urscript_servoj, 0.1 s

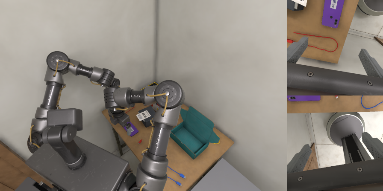R joints 132 1 -91 119 -67 36 -131, 331 8 274, 0 0 -100, -23 -97 0, 110. L joints 131 16 -127 109 -55 28 -116, 499 156 202, 2 0 -100, -90 43 -2, 110. Torso joints 662. Base. Camera -64 -352 1018, 63 34 -70, 45 -89 -3
servoj([2.3021, 0.0233, -1.5817, 2.0781, -1.1686, 0.6289, -2.2936]) # right
rq_move(0) # right
servoj([2.2930, 0.2878, -2.2227, 1.9089, -0.9531, 0.4952, -2.0263]) # left
rq_move(0) # left
set_torso([0.662])
set_base([0.000, 0.000, 0.0000])

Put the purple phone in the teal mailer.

servoj([2.2162, 0.1028, -1.6560, 2.1235, -1.1855, 0.5361, -2.0077]) # right
rq_move(28) # right
servoj([2.1977, 0.2665, -2.2230, 1.9599, -0.9031, 0.3332, -1.9705]) # left
rq_move(12) # left
set_torso([0.663])
set_base([0.000, 0.000, -0.0006])
